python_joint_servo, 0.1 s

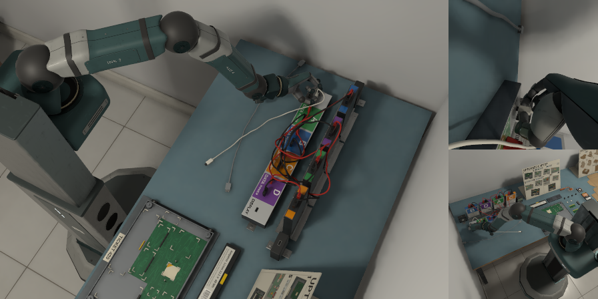R joints 49 81 75 -43 -62, 514 -565 42, 0 -82 -57, 99 -7 11, 0, tips 14 36 105, 19 57 108, 7 45 63. Torso joints 768. Base. Camera -342 -789 1431, 36 26 -89, 46 -88 -7
arm.servo_j([0.862, 1.410, 1.306, -0.744, -1.087])
arm.gripper.move(0.000)
arm.move_thumb(0.014, 0.036, 0.105)
arm.move_index(0.019, 0.057, 0.108)
arm.move_middle(0.007, 0.045, 0.063)
torso.move(0.768)
base.move(0.000, 0.000, 0.000)

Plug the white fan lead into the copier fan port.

arm.servo_j([0.863, 1.418, 1.305, -0.756, -1.084])
arm.move_thumb(0.018, 0.048, 0.099)
arm.move_index(0.022, 0.041, 0.097)
